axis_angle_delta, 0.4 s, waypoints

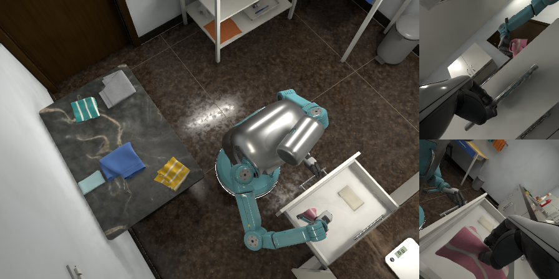R 531 -53 841, 0 0 -100, 2 100 0, 4, tips 15 30 124, 21 48 125, 4 49 125. L 357 170 657, 90 -6 -42, -42 2 -91, 0, tips 14 -40 123, 21 -52 126, 5 -50 123. Base. Camera 407 -558 2409, -31 19 -93, 59 81 -3

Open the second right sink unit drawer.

right position: 0.0 0.0 0.0; gripper: 0.0; thumb: 0.1 1.0 -0.2; index: -0.1 -0.6 -0.3; middle: 0.0 -0.3 -0.2
left position: -1.3 -0.3 0.1; rotation: 0.93 0.21 -0.29 0.3; thumb: 0.6 -3.4 -1.8; index: -0.3 2.7 -1.4; middle: 0.0 0.7 -0.4
base: 0.0 0.0 0.0
